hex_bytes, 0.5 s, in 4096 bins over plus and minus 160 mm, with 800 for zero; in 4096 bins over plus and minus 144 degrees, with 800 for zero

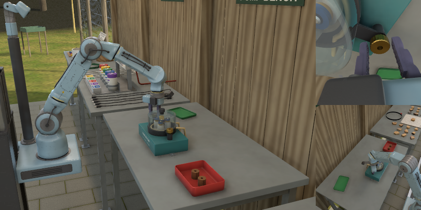R -10 559 1511, 0 100 0, -82 0 57, 35. Base. Camera 671, 0 32 95, 100 1 0

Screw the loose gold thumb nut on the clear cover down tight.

7408738057FF8064A2822800800800
